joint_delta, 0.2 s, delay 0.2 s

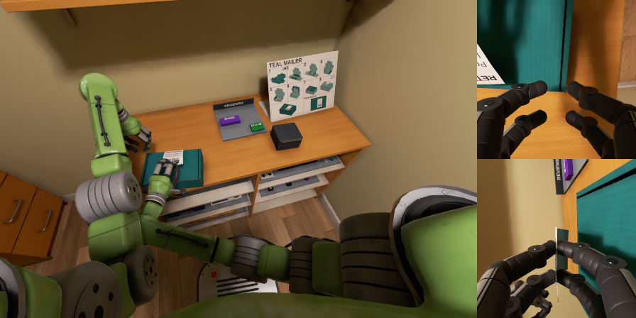R joints -68 11 24 66 74 98 47, 496 195 904, 96 -19 -20, -20 3 -98, 0, tips 18 -5 146, 18 6 146, -18 5 147, -18 -6 146. L joints 13 18 74 19 56 -142 -47, 590 318 919, 3 -1 -100, 0 100 -1, 20, tips 19 18 146, 18 -18 147, -18 -18 147, -18 19 147. Torso joints 629. Base. Camera 103 2 1464, 56 -9 -82, -14 -99 1

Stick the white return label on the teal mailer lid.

R498507497493498501502500t500507497i500489494m500482490r500511495 L505500498501501501496499t500500501i500499500m500500500r500500500 B500497500
